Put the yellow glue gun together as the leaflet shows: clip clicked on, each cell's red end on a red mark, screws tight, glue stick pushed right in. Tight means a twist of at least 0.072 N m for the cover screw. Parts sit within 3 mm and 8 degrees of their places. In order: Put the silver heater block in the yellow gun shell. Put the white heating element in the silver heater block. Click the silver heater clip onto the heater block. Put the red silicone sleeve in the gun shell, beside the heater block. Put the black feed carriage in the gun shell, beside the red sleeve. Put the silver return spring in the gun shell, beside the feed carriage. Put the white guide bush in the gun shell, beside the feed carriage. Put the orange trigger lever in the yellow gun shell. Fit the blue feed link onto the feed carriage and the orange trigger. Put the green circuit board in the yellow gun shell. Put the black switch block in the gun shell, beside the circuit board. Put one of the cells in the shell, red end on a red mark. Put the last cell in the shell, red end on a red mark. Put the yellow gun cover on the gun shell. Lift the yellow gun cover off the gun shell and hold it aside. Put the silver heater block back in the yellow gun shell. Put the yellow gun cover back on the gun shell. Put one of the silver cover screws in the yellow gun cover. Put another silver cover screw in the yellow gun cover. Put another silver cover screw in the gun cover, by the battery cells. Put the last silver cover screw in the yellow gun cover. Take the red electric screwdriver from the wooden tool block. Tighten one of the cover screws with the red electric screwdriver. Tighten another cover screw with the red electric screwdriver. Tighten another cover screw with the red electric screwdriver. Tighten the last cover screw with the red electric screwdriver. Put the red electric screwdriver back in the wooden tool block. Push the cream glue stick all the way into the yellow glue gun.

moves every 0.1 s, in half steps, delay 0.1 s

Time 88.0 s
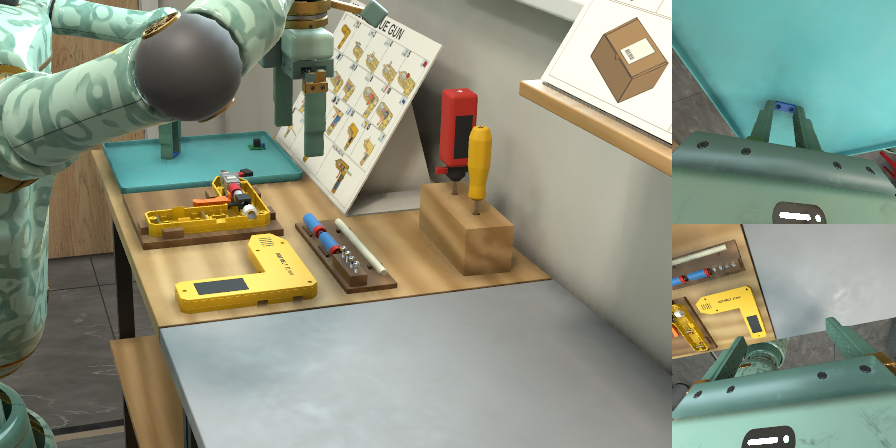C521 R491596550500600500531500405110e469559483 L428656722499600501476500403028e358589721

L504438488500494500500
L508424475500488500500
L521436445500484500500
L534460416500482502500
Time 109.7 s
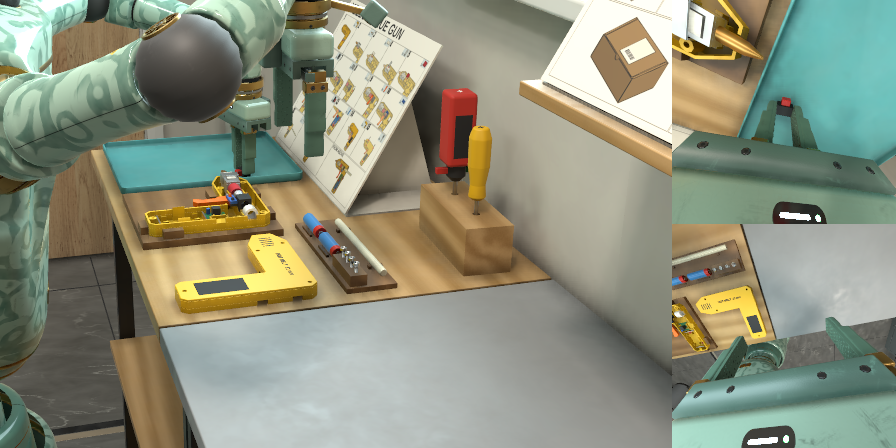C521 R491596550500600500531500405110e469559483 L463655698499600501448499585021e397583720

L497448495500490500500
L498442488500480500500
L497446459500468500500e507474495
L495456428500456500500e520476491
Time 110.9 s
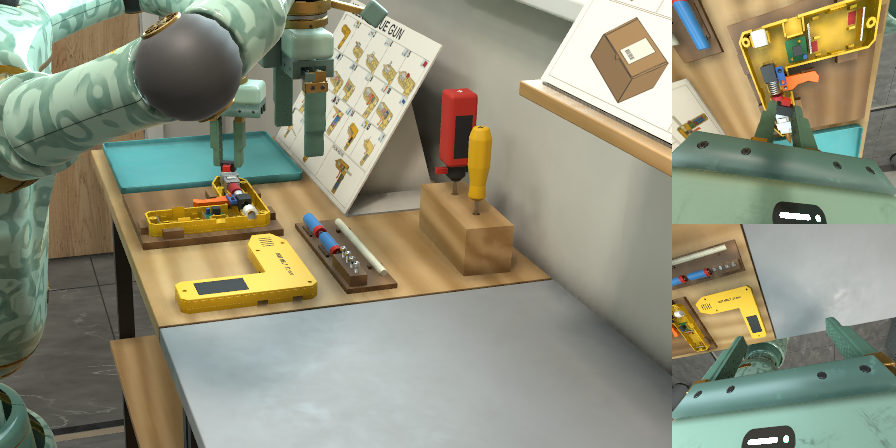C521 R491596550500600500531500405110e469559483 L461638652500600502401500511021e419578709

L493516418498458500500
L494526438498466500500
L496528463498474500500
L499524484498484500500
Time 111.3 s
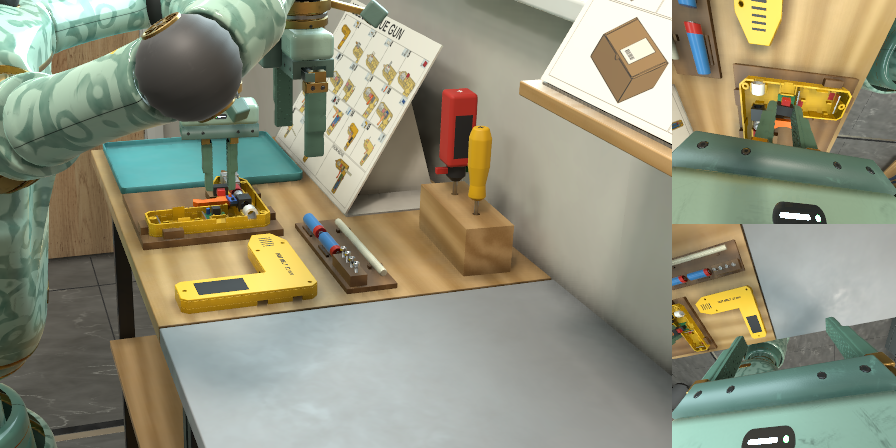C521 R491596550500600500531500405110e469559483 L460640635500600502402500481021e432582698

L499518494498492500500
L498512498
L500506500
L500504500
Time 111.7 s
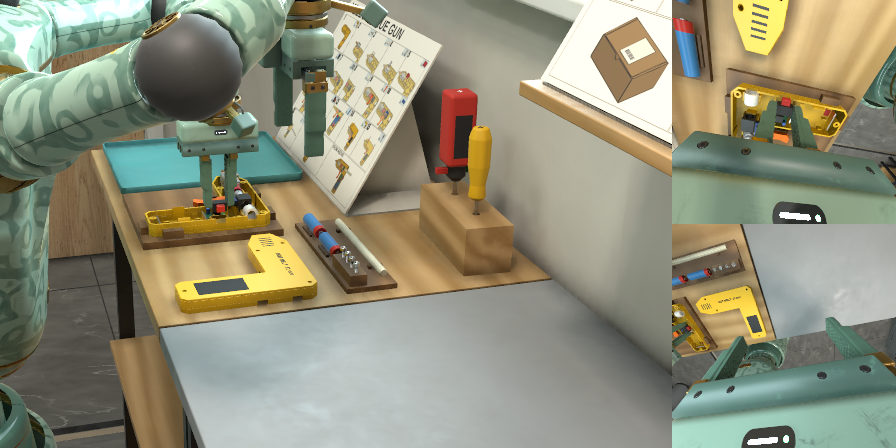C521 R491596550500600500531500405110e469559483 L459646631499600501405500470021e434586697

hold
hold
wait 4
L498502502
L498506502
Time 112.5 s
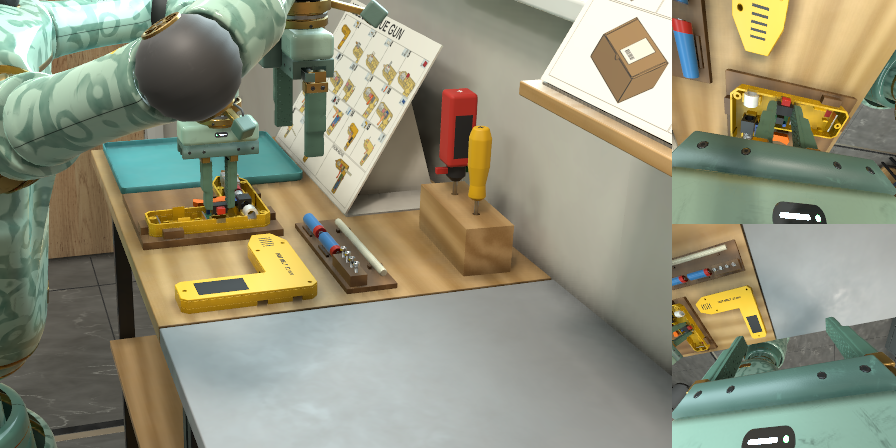C521 R491596550500600500531500405110e469559483 L460646631499600501405500470021e434586697

L500510500
L500510500
L498508500
L498506500
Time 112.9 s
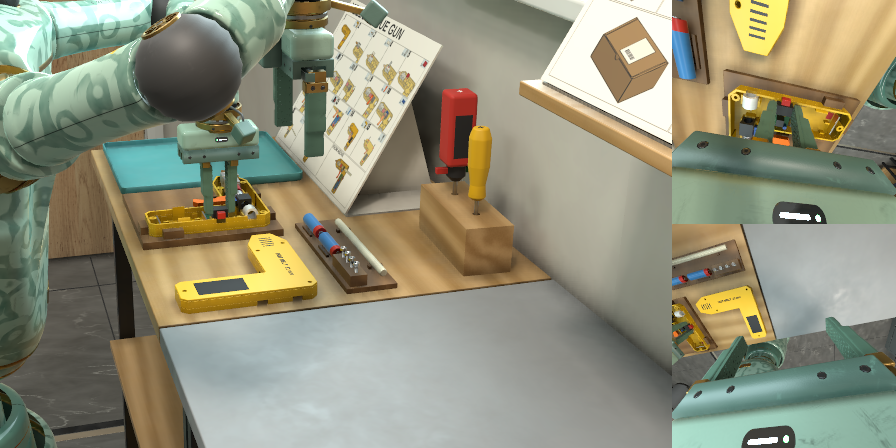C521 R491596550500600500531500405110e469559483 L460648631499600501405500470021e434587697

hold
L500500500
hold
hold
L498500500500500500504
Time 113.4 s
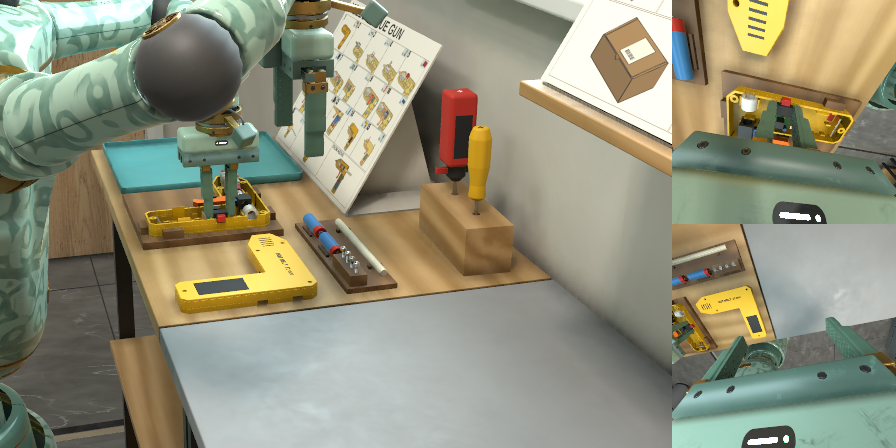C521 R491596550500600500531500405110e469559483 L460649631499600501405500470021e434588697

hold
hold
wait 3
L500496500
hold
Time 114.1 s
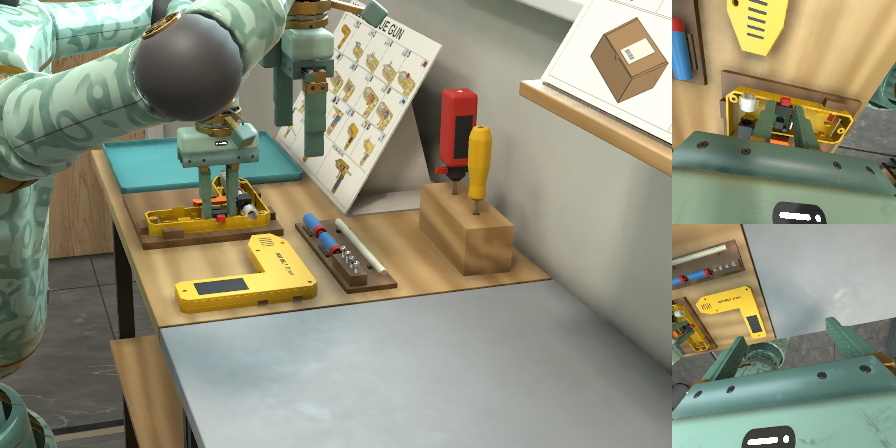C521 R491596550500600500531500405110e469559483 L459649631499600501405500470025e434588697

L500496500
hold
L498498500
hold
hold
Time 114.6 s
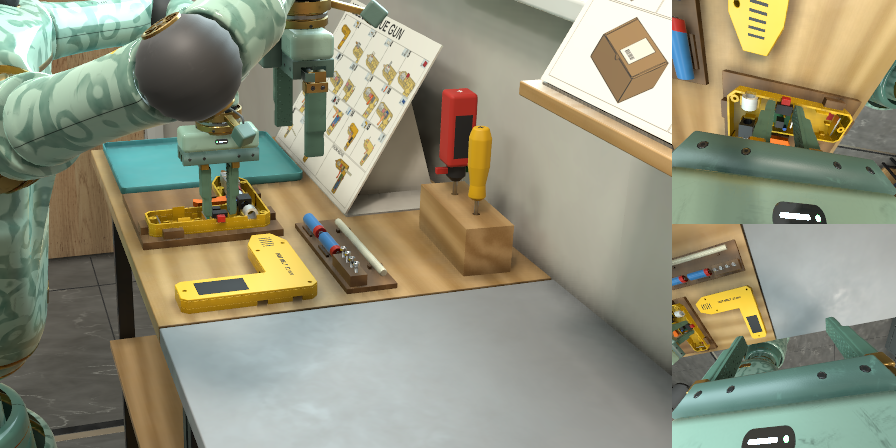C521 R491596550500600500531500405110e469559483 L459649631499600501405500470025e434588697

hold
L498482500
L498464502
L496442512
R500498502 L494426527
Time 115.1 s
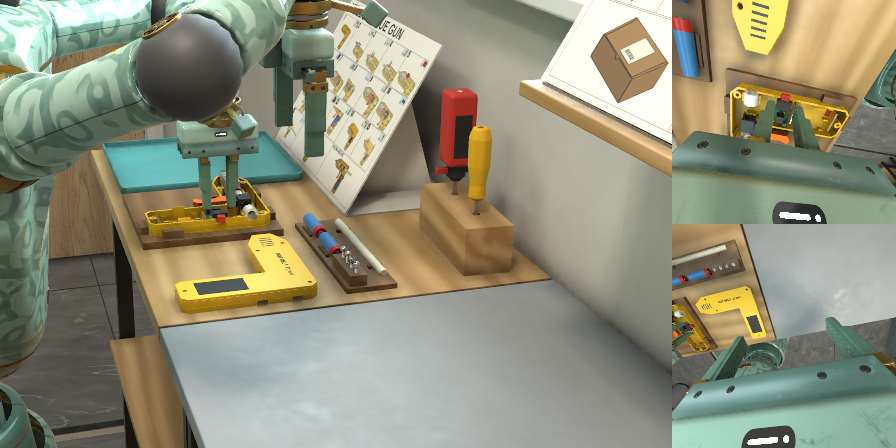C521 R491596550500600500531500405110e469559483 L459645631500600501405500470025e433585697

L489428555
R498498500 L483442582
L480458596
L479468602
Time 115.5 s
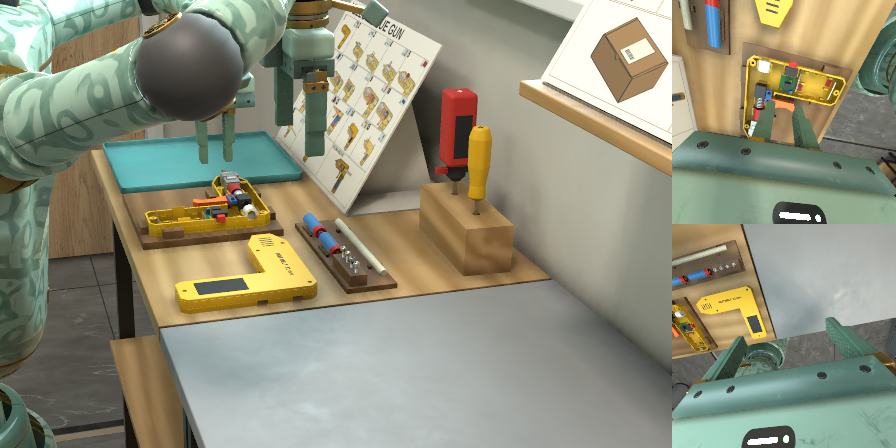C521 R492595550500600500531500405110e469558483 L457630643500600501405500470025e423576706

L480474598502500500500
L481478592
L483482576
L488484559
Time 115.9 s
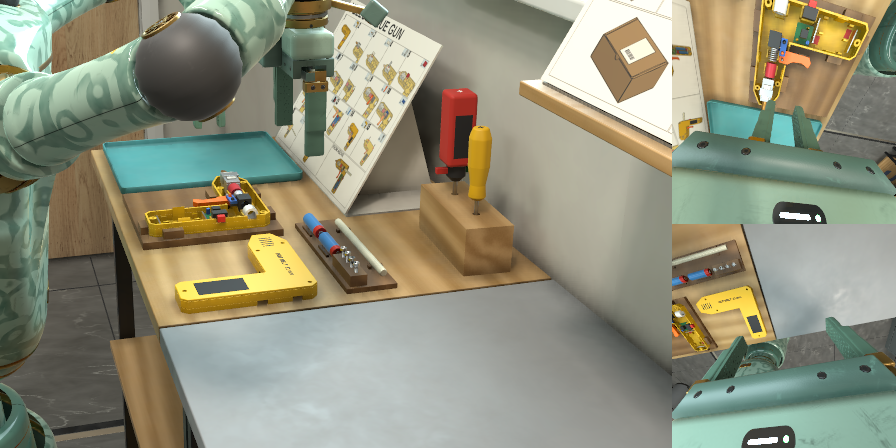C521 R491595550500600500531500405110e469559483 L452624664500600500405500470025e404574716

L491488543
L494494527
L498496514
hold
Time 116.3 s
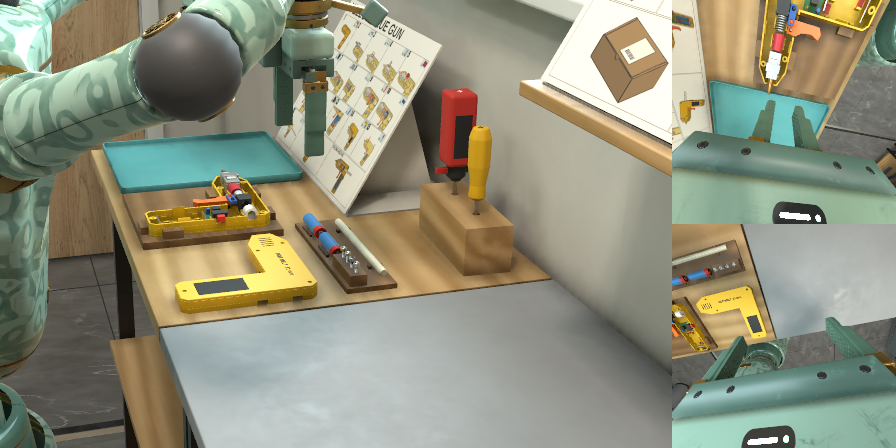C521 R491595550500600500531500405110e469559483 L450621674500600501405500470025e395574719

hold
L498500500
hold
hold
B500500504
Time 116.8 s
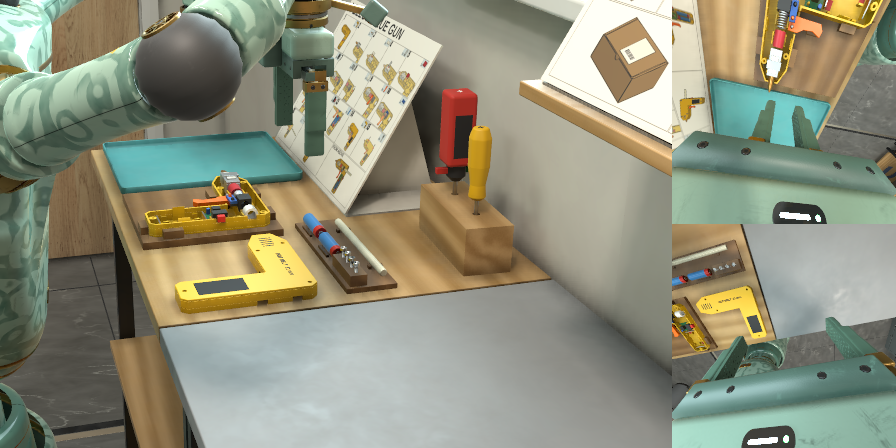C521 R491595550500600500531500405110e469558483 L450621675499600501405500470025e395574719

B500501517
B500502534
B501503548
B501503558
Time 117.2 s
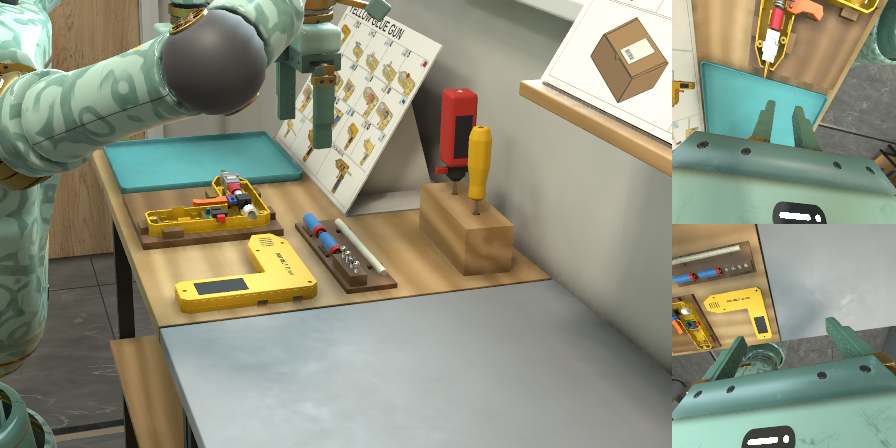C521 R493595557500600500536500407110e474559489 L445621679499600501406500465025e387574721

B500503561
B500504560
B500503553
B500502538
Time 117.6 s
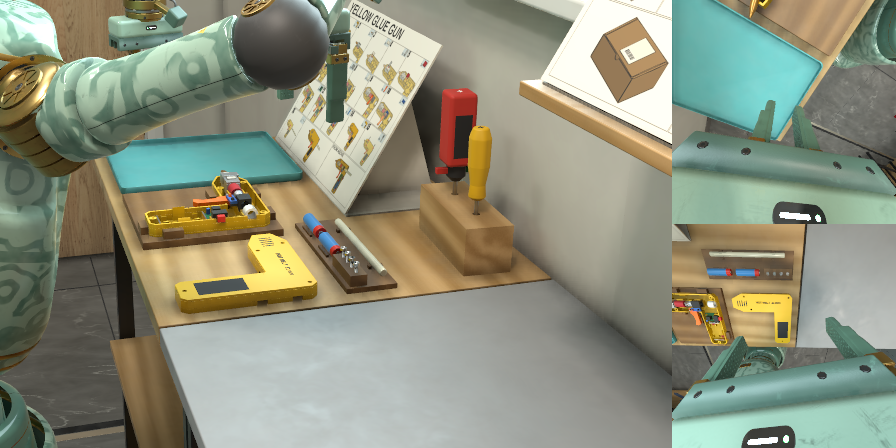C521 R494595585500600500554500416110e488558512 L422621695499600501415500447025e360574724

B501501521
hold
hold
hold
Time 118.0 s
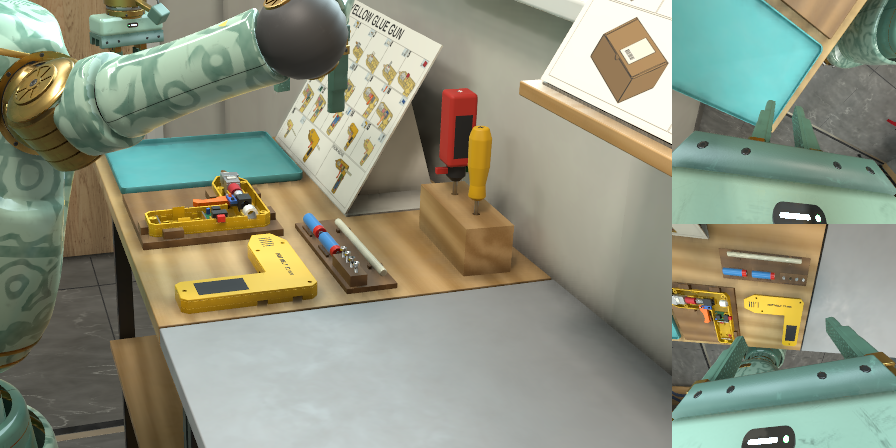C521 R493595593500600500559500419110e492558522 L416621698499600501418500442025e349574724

hold
hold
hold
R498512512500502500461
R498530526500506500500
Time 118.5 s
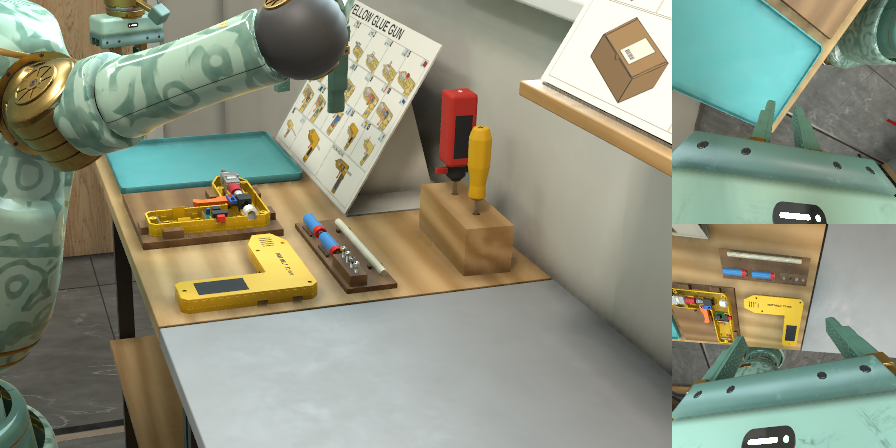C521 R493595592500600500558500419110e492558522 L416621698499600501418500442025e350574724

R501550545500510500500
R501566559500512500500
R499576569502514500500
R500584575502516498500
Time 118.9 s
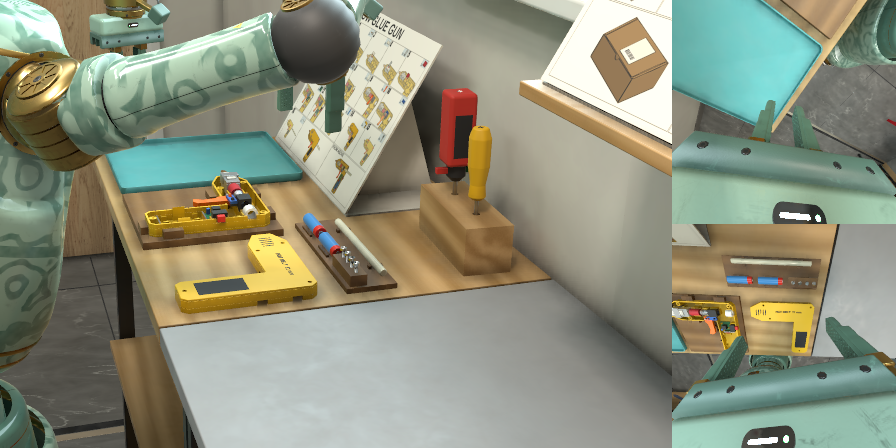C521 R493606602500600499553499415099e496562530 L416621698499600501418500442025e350574724

R500586577502518498500
R500588577502518500500
R501582571502516500500
R500578565502514498500
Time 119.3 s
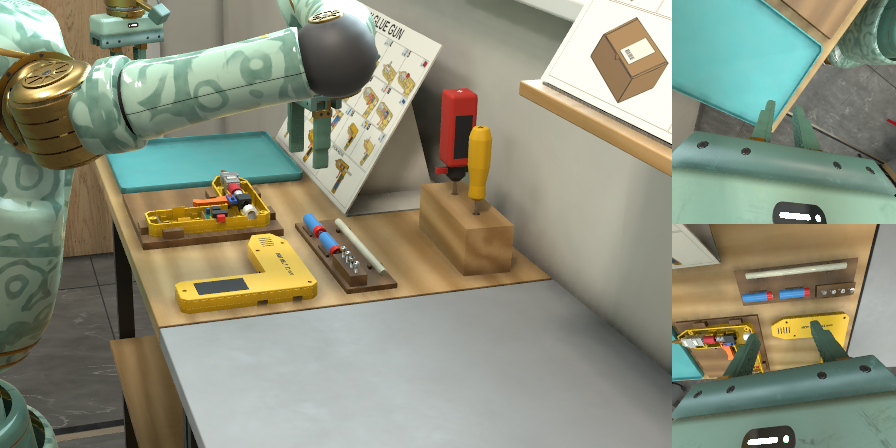C521 R493623616500600499543499410071e501570546 L416621698499600501418500442025e350574724

R500570553502512498500
R500560536502510498500
R499544520502506498500
R501528508502504498500
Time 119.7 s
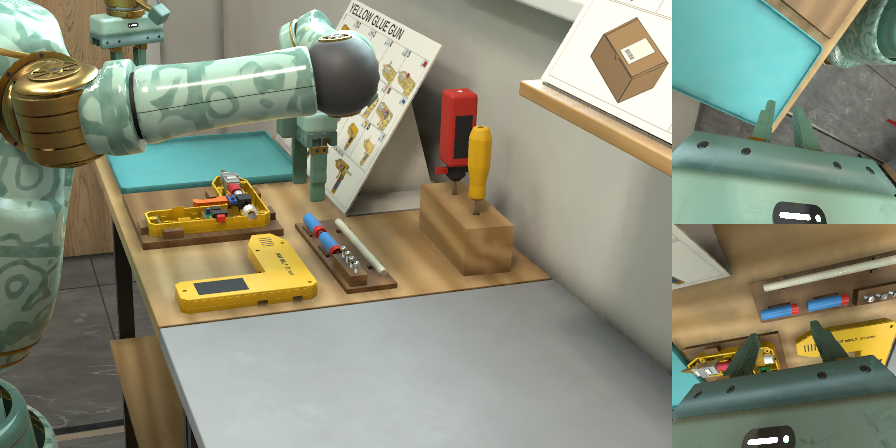C521 R492640629500600499534499406071e503579558 L416621698499600501418500442025e350574724

R500516502
R500508500
R500504500
R500502500
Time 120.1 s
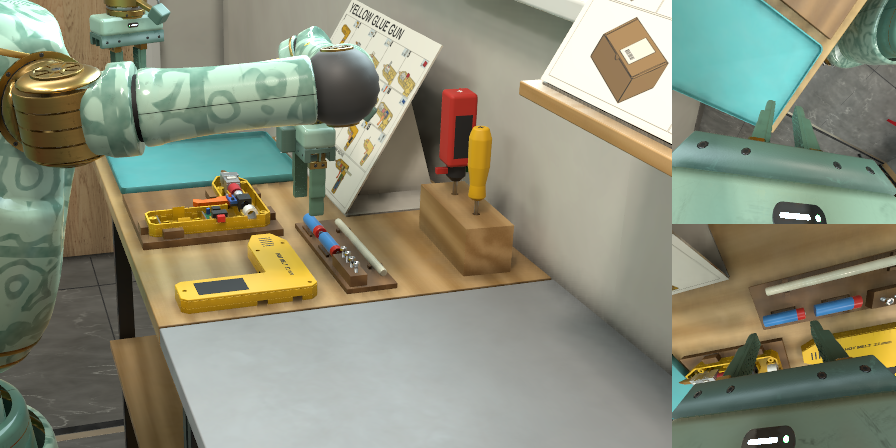C521 R492646631500600500531500405071e503581559 L416621698499600501418500442025e350574724

hold
hold
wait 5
R499510496
R499522494498500500500
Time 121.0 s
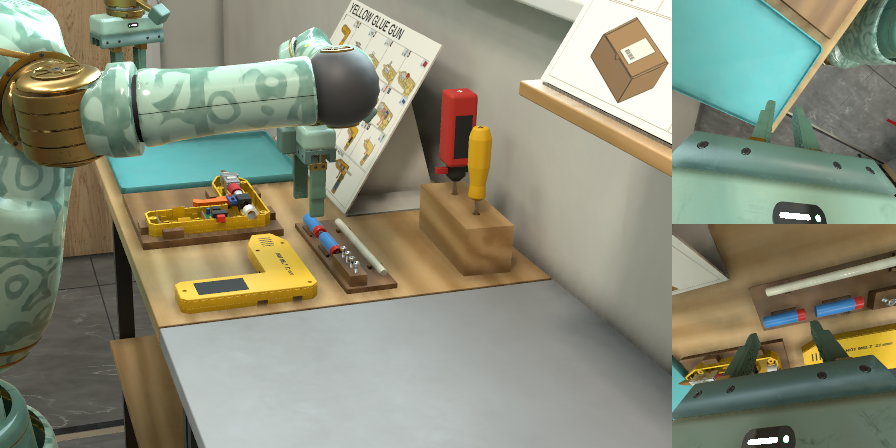C521 R492646631500600500531500405071e503582559 L416621698499600501418500442025e350574724

R499524496
R498520498
R498514498
R500506500
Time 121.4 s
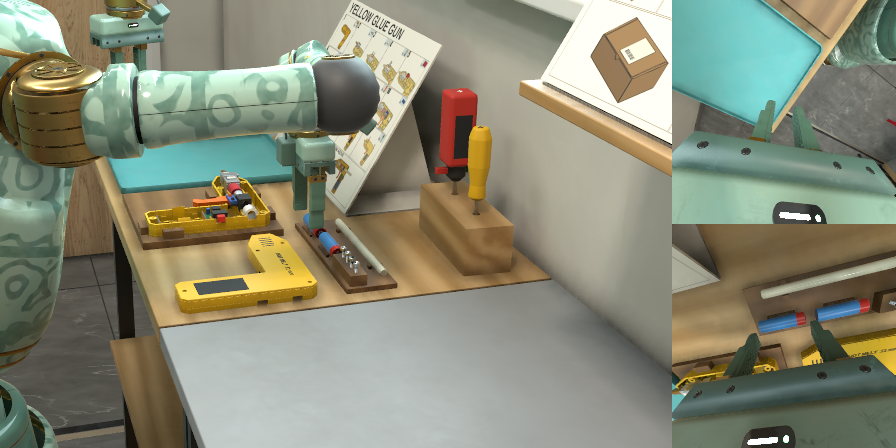C521 R492651630500600499531499405071e503584559 L416621698499600501418500442025e350574724

R500502500
hold
R498500498500502500490
hold
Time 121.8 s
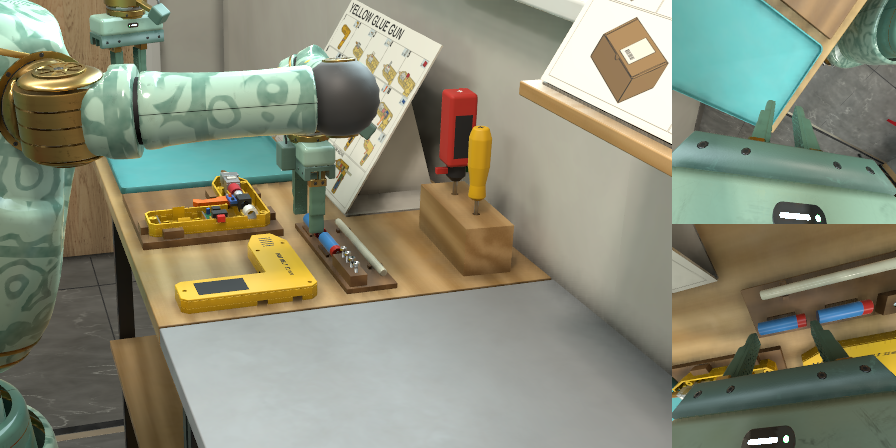C521 R492652630500600499531499405071e503585560 L416621698499600501418500442025e350574724

hold
hold
R500498500500500500497
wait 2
R498480500
R498462500
